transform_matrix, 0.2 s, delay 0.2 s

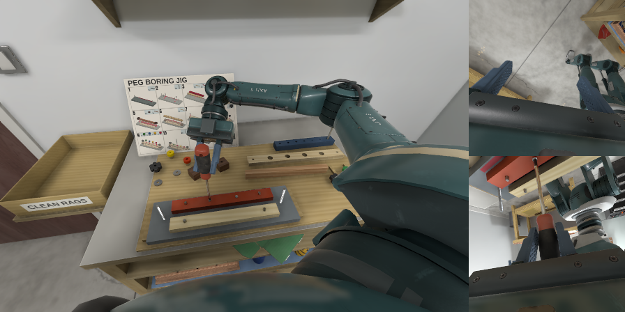R 391 -172 182, -54 58 -61, -72 -69 -2, 30. L 271 514 289, 0 0 -100, 0 -100 0, 110. Base. Head -36 42. Camera 97 -49 502, 60 -44 -67, -59 -81 0
right matrix: 0.435 -0.719 -0.542 0.391 -0.431 -0.695 0.576 -0.172 -0.791 -0.016 -0.612 0.182; gripper: 0.030
left matrix: 1.000 0.000 0.001 0.271 0.000 -1.000 0.000 0.514 0.001 0.000 -1.000 0.289; gripper: 0.110
base: 0.000 0.000 0.000
head: -0.626 0.731

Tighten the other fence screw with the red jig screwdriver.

right matrix: 0.284 -0.896 -0.343 0.390 -0.549 -0.445 0.708 -0.174 -0.786 -0.013 -0.618 0.180; gripper: 0.000
left matrix: 1.000 0.000 0.000 0.271 0.000 -1.000 0.000 0.514 0.000 0.000 -1.000 0.289
